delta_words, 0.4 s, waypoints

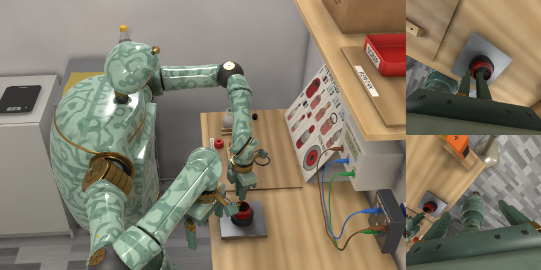R -10 904 758, 0 100 0, -55 0 -84, 110. L 102 1109 1068, -1 100 0, 39 0 -92, 14. Base. Camera 1216, -1 63 78, 100 2 0

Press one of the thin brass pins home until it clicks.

R right 0 L down 18 tipaway 0 B500500500
